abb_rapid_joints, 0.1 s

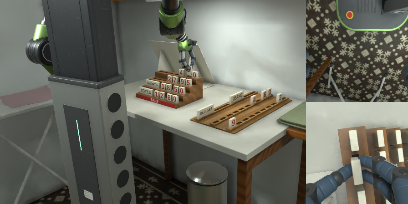R joints -34 39 50 -36 -77 -135, 618 36 1025, -16 -28 -95, -97 24 10, 5, tips 0 -12 143, 12 10 146, -12 10 146. L joints -4 -34 89 -1 -93 -1, 92 222 773, 2 -1 -100, -100 9 -2, 126, tips 0 75 145, 12 -74 147, -12 -74 147. Torso joints 816. Base. Camera -773 -784 1398, 75 58 -33, 59 -80 -7
T_ROB_R: MoveAbsJ [-33.6,38.5,50.5,-36.4,-76.8,-135.3], vmax, fine, tool0;
T_ROB_R: g_MoveTo 5.4;
T_ROB_R: Set_thumb [0.0,-12.4,143.3];
T_ROB_R: Set_index [11.5,9.8,146.1];
T_ROB_R: Set_middle [-11.5,10.4,145.9];
T_ROB_L: MoveAbsJ [-4.1,-34.4,89.0,-0.7,-93.0,-1.1], vmax, fine, tool0;
T_ROB_L: g_MoveTo 126.1;
T_ROB_L: Set_thumb [0.0,75.2,145.4];
T_ROB_L: Set_index [11.5,-74.1,146.5];
T_ROB_L: Set_middle [-11.5,-74.1,146.5];
Set_torso [815.9];
Set_base [0.0,0.0,0.0];

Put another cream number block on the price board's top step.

T_ROB_R: MoveAbsJ [-33.4,38.4,50.0,-35.9,-76.1,-135.0], vmax, fine, tool0;
T_ROB_R: g_MoveTo 0.0;
T_ROB_R: Set_thumb [0.0,11.7,130.3];
T_ROB_R: Set_index [11.5,-14.1,133.1];
T_ROB_R: Set_middle [-11.5,-12.5,133.9];
T_ROB_L: MoveAbsJ [-4.1,-34.5,89.0,-0.7,-93.0,-1.1], vmax, fine, tool0;
Set_base [0.0,0.2,0.0];
